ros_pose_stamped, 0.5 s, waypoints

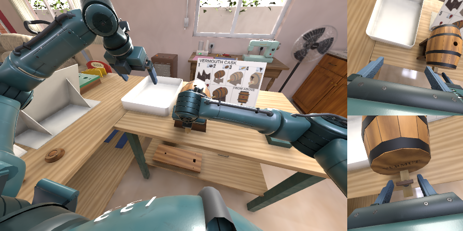R 481 54 142, 61 1 -79, 3 -100 0, 63. L 479 256 304, 50 1 -87, 3 -100 0, 110. Base. Camera 111 23 482, 73 20 -65, 27 -96 0
right_pose: {position: {x: 0.4808, y: 0.0544, z: 0.1418}, orientation: {x: -0.947, y: -0.013, z: -0.322, w: 0.002}}
right_gripper: {position: 0.0627}
left_pose: {position: {x: 0.4788, y: 0.2560, z: 0.3035}, orientation: {x: -0.967, y: -0.013, z: -0.256, w: 0.002}}
left_gripper: {position: 0.1100}
base: {forward: 0.0000, left: 0.0000, turn_left: 0.000}

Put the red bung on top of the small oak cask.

right_pose: {position: {x: 0.4743, y: 0.0497, z: 0.1630}, orientation: {x: -0.947, y: -0.013, z: -0.322, w: 0.003}}
left_pose: {position: {x: 0.4789, y: 0.2560, z: 0.3035}, orientation: {x: -0.967, y: -0.013, z: -0.256, w: 0.002}}
base: {forward: 0.0001, left: 0.0000, turn_left: 0.000}
